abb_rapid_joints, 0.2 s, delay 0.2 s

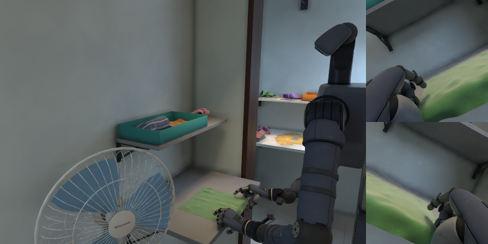R joints -7 27 -55 90 -96 -46 130, 416 -89 756, 70 23 -68, 70 -2 71, 52, tips 15 1 125, 15 93 126, 6 43 74, -10 40 66, -22 39 60. L joints -4 37 -56 91 -96 -45 139, 422 143 757, 68 -26 -68, -70 1 -71, 52, tips 15 -1 125, 15 -93 125, 6 -44 74, -10 -40 66, -22 -39 59. Torso joints 764. Base. Camera 19 1109 1419, 52 -83 -21, -85 -53 0
T_ROB_R: MoveAbsJ [-6.6,27.3,-54.7,90.3,-95.7,-46.2,129.6], vmax, fine, tool0;
T_ROB_R: g_MoveTo 52.4;
T_ROB_R: Set_thumb [14.8,0.7,124.5];
T_ROB_R: Set_index [14.7,92.8,125.6];
T_ROB_R: Set_middle [6.3,43.4,74.2];
T_ROB_R: Set_ring [-9.9,40.0,66.2];
T_ROB_R: Set_little [-21.6,39.0,59.9];
T_ROB_L: MoveAbsJ [-4.4,36.8,-56.4,91.5,-96.5,-45.0,138.7], vmax, fine, tool0;
T_ROB_L: g_MoveTo 52.2;
T_ROB_L: Set_thumb [14.9,-1.0,124.6];
T_ROB_L: Set_index [14.9,-92.8,125.1];
T_ROB_L: Set_middle [6.5,-43.6,74.0];
T_ROB_L: Set_ring [-9.8,-40.3,66.0];
T_ROB_L: Set_little [-21.7,-39.0,59.1];
Set_torso [763.6];
Set_base [0.0,0.0,0.0];

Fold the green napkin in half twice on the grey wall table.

T_ROB_R: MoveAbsJ [-6.6,27.4,-55.6,89.7,-98.7,-48.6,132.2], vmax, fine, tool0;
T_ROB_R: g_MoveTo 42.6;
T_ROB_R: Set_thumb [14.8,7.2,124.5];
T_ROB_R: Set_index [14.8,86.4,125.6];
T_ROB_R: Set_middle [6.3,44.4,74.2];
T_ROB_R: Set_ring [-9.9,41.0,66.2];
T_ROB_R: Set_little [-20.6,39.1,59.8];
T_ROB_L: MoveAbsJ [-4.5,36.8,-57.2,90.5,-99.8,-47.9,141.7], vmax, fine, tool0;
T_ROB_L: g_MoveTo 43.7;
T_ROB_L: Set_thumb [14.9,-7.1,124.6];
T_ROB_L: Set_index [15.0,-84.5,125.1];
T_ROB_L: Set_middle [6.4,-43.7,74.0];
T_ROB_L: Set_ring [-9.8,-40.3,65.8];
T_ROB_L: Set_little [-21.4,-39.0,58.7];
Set_base [-0.1,0.0,0.0];
